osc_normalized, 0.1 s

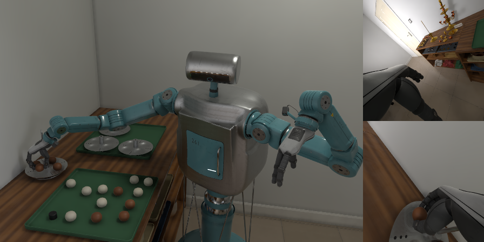R 604 -592 62, 0 0 -100, 71 -71 0, 32, tips 15 23 124, 21 70 125, 4 69 125. L 358 440 345, 0 0 -100, -100 0 0, 96, tips 15 12 123, 21 -106 124, 4 -106 125. Base. Camera 1192 737 841, -71 -59 -38, -65 76 2

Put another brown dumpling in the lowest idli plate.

[0.000, 0.000, -0.032, 0.000, 0.000, 0.000, 0.64, 0.000, 0.000, 0.000, 0.000, 0.000, 0.000, 0.000, 0.000, 0.000, 0.000, 0.000, 0.000, 0.000, 0.000, 0.000, -1.00, 0.000, 0.000, 0.000, 0.000, 0.000, 0.000, 0.000, 0.000, 0.000, 0.000, 0.000, 0.000]
